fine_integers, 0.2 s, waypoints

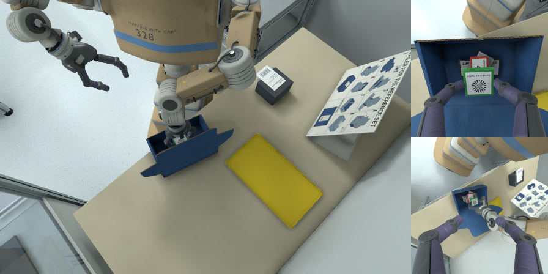R 377 -60 1229, -7 48 -87, -40 79 47, 60, tips 0 -39 146, 0 38 147. L 414 110 911, 0 0 -100, -58 81 0, 50, tips 0 33 146, 0 -34 146. Base. Camera 755 271 1860, -36 -7 -93, -16 99 -1
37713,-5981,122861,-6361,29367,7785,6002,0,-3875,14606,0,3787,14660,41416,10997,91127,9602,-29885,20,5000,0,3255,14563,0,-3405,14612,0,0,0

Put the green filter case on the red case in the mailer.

37717,-5999,122862,-6361,29368,7780,5995,0,-3917,14593,0,3861,14650,41319,10980,90070,9605,-29887,20,3504,0,1507,14092,0,-842,13936,-1,3,1
